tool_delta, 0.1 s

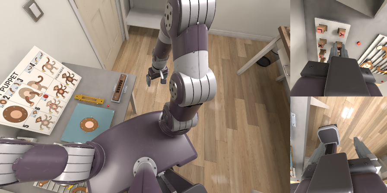R 70 635 397, 0 100 0, 92 0 40, 94. L -662 709 7, 1 100 0, 100 -1 -9, 13. Base. Camera 760, 0 91 42, 100 0 0

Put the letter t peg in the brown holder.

R500500500 L500500482500500500487 B500500500
